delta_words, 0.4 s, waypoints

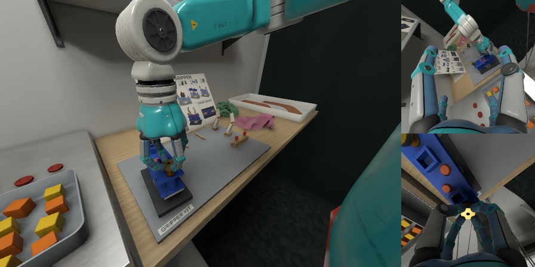R -66 182 217, 1 100 0, 70 -1 -71, 17, tips 0 -15 122, 15 0 122, 0 16 122, -16 0 122. L -298 -81 101, 66 46 60, 67 0 -74, 126, tips 0 73 123, 73 0 123, 0 -73 123, -73 0 123. Base. Head -42 28. Camera 1184, 0 47 88, 100 0 0

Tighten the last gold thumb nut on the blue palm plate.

R near 1 cw 2 close 14t500517490i475500483m500475483r524500484 L left 1 near 1 B499500500 E500499
